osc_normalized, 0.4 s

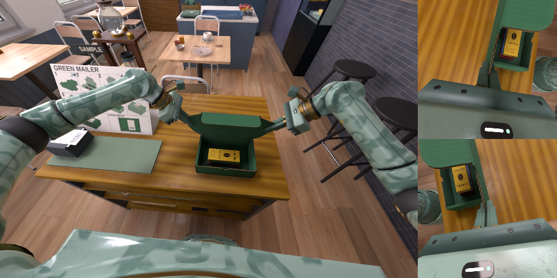R 518 -183 954, 10 61 -79, 99 -6 8, 2. L 520 115 954, 8 -61 -79, -100 -3 -8, 2. Base. Head 6 53. Camera 149 7 1346, 60 6 -80, 10 -100 0

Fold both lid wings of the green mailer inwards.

[-0.009, 0.040, 0.000, 0.037, 0.006, -0.447, 0.99, -0.019, 0.000, 0.004, -0.027, 0.016, 0.453, 1.00, 0.000, 0.000, 0.000, 0.000, 0.000]
